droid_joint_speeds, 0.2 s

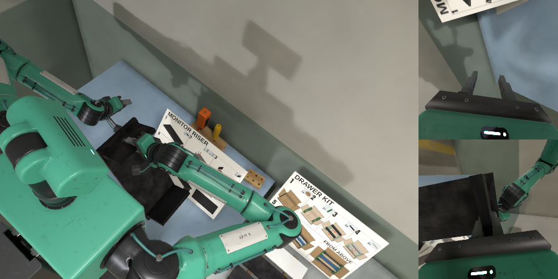R joints 70 31 -86 136 60 -41 -73, 334 103 399, -4 84 -54, -1 54 84, 16. L joints 65 70 -102 139 6 -75 -24, 476 307 266, 74 11 -66, -64 43 -64, 50. Torso joints 848. Base. Camera 14 -324 1378, 45 22 -86, 63 -77 14

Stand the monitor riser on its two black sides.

[0.10, -0.34, 0.24, -0.30, 0.21, 0.25, -0.03, 1.00, -0.52, 0.46, -0.53, 0.03, -1.93, 0.06, -0.38, 0.55, 0.000, 0.000, 0.000, 0.00]
